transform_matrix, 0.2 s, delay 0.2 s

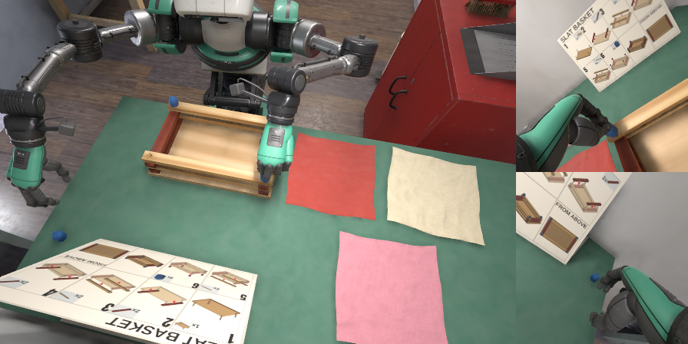R 781 -320 897, -2 -1 -100, 99 -15 -1, 45, tips 15 17 124, 24 77 126, 6 77 125, -10 40 66, -21 39 59. L 687 189 925, 3 -1 -100, -100 9 -3, 0, tips 15 -45 123, 24 -48 125, 6 -47 124, -10 -42 58, -22 -41 53. Base. Camera 1012 197 1511, -48 -4 -88, -10 99 1
right matrix: 0.147 0.989 -0.016 0.781 0.989 -0.147 -0.008 -0.320 -0.010 -0.015 -1.000 0.897; gripper: 0.045; thumb: 0.015 0.017 0.124; index: 0.024 0.077 0.126; middle: 0.006 0.077 0.125; ring: -0.010 0.040 0.066; little: -0.021 0.039 0.059
left matrix: -0.088 -0.996 0.027 0.687 -0.996 0.088 -0.007 0.189 0.005 -0.028 -1.000 0.925; gripper: 0.000; thumb: 0.015 -0.045 0.123; index: 0.024 -0.048 0.125; middle: 0.006 -0.047 0.124; ring: -0.010 -0.042 0.058; little: -0.022 -0.041 0.053
base: 0.000 0.000 0.000

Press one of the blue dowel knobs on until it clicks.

right matrix: 0.145 0.989 -0.018 0.783 0.989 -0.145 -0.009 -0.319 -0.011 -0.016 -1.000 0.897; middle: 0.006 0.078 0.125; ring: -0.010 0.040 0.065; little: -0.021 0.040 0.059
left matrix: -0.090 -0.996 0.007 0.687 -0.996 0.090 0.001 0.190 -0.001 -0.007 -1.000 0.928; thumb: 0.019 -0.071 0.110; index: 0.020 -0.037 0.119; middle: 0.005 -0.037 0.117; ring: -0.010 -0.041 0.061; little: -0.021 -0.040 0.055
base: 0.000 0.000 -0.001
